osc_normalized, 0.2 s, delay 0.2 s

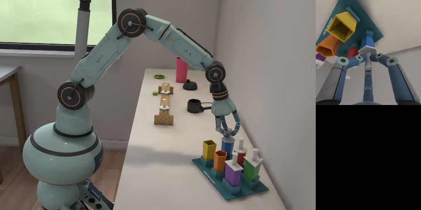R 583 -95 132, 29 -8 -95, 74 65 17, 10, tips 0 -13 145, 11 6 145, -12 6 145. Base. Camera 317 -1156 673, -1 93 -38, 100 3 3

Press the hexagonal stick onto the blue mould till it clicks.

[-0.001, 0.000, 0.013, 0.000, 0.000, 0.000, 1.00, 0.000, 0.000, 0.000, 0.000, 0.000, 0.000, 0.000, 0.000, 0.000, 0.000, 0.000, 0.000]
